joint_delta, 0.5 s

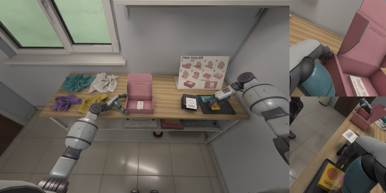R joints 49 48 -25 59 88 -96 -102, 645 -535 831, -1 0 -100, -8 100 0, 54, tips 21 19 153, 30 93 155, 6 93 155. L joints 19 23 -9 88 83 -45 5, 664 148 798, 2 -89 -46, -100 -2 0, 119, tips 21 20 147, 30 -136 150, 6 -131 154. Torso joints 540. Base. Head 1 50. Camera 143 1 1513, 64 1 -77, 2 -100 0

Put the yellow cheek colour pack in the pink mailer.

R473518516668523501650485t501517498i500490499m500494499 L501500499501497500502499t498491502i500513504m499507501 B500500500
